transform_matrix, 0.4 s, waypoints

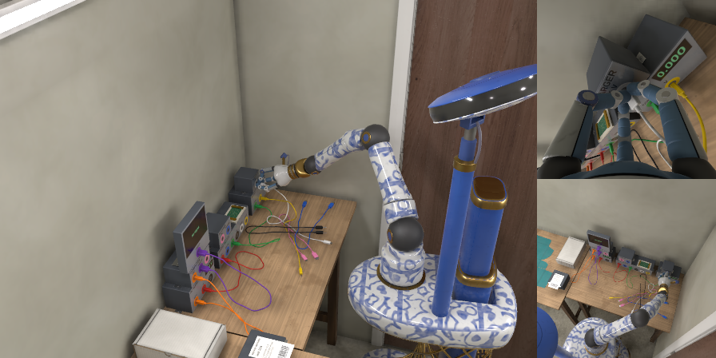R 631 -377 965, 90 -6 -44, -44 6 -90, 2, tips 0 -1 138, 12 2 144, -13 2 144. Base. Camera 141 1453 2189, 20 -82 -54, -98 -21 -4
matrix: -0.079 -0.435 0.897 0.631 -0.997 0.058 -0.060 -0.377 -0.026 -0.899 -0.438 0.965; gripper: 0.002; thumb: 0.000 -0.001 0.138; index: 0.012 0.002 0.144; middle: -0.013 0.002 0.144
base: 0.000 0.000 0.000

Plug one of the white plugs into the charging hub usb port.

matrix: -0.079 -0.435 0.897 0.636 -0.997 0.058 -0.060 -0.376 -0.026 -0.899 -0.438 0.965; gripper: 0.004; thumb: 0.000 -0.002 0.138; index: 0.013 0.002 0.144; middle: -0.014 0.003 0.144
base: 0.000 0.000 -0.001
